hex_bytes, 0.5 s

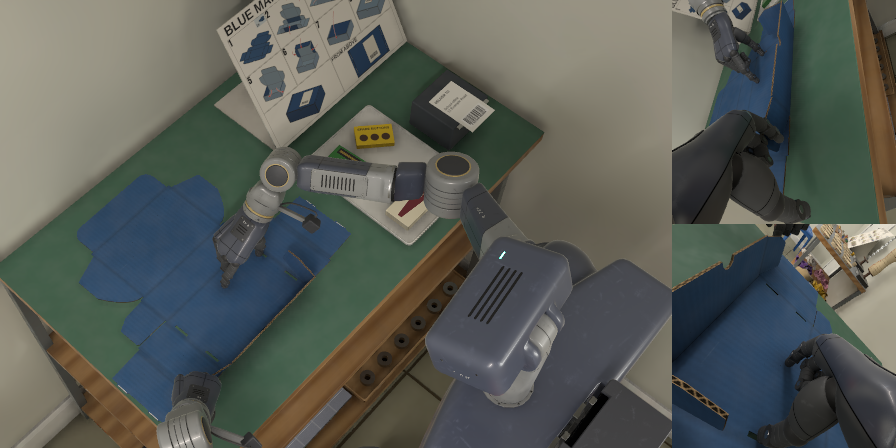R -152 1588 869, -8 100 4, -65 -2 -76, 54, tips 15 0 124, 15 93 125, 6 44 74, -10 40 66, -21 39 59. L -205 1564 573, -20 98 4, -18 0 -98, 53, tips 15 -1 125, 15 -93 125, 6 -44 74, -10 -41 66, -21 -39 60. Base. Camera 1604, 2 85 52, 100 -2 0

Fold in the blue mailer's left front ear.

7FC80080380080080075281380B7F88127F380F80080080080080080080080080085D41C6D9800800800731800800800800800800800800800800800800800800800800800800
